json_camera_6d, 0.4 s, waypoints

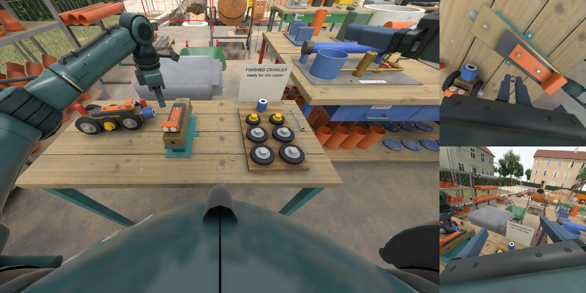R 277 -221 242, -35 -67 65, 86 -50 -5, 110. L -209 -159 527, -1 65 76, 43 69 -58, 12. Base. Head 0 50. Camera 1295, 0 -64 -77
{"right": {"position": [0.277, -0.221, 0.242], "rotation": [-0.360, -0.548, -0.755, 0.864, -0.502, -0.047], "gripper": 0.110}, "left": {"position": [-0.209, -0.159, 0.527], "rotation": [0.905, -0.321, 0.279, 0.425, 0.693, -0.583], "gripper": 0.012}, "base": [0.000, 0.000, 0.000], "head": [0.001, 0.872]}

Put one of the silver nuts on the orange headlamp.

{"right": {"position": [0.277, -0.221, 0.242], "rotation": [-0.360, -0.548, -0.755, 0.864, -0.502, -0.047], "gripper": 0.110}, "left": {"position": [-0.198, -0.162, 0.530], "rotation": [0.886, -0.351, 0.303, 0.464, 0.680, -0.567], "gripper": 0.000}, "base": [0.000, 0.000, 0.000], "head": [0.001, 0.871]}
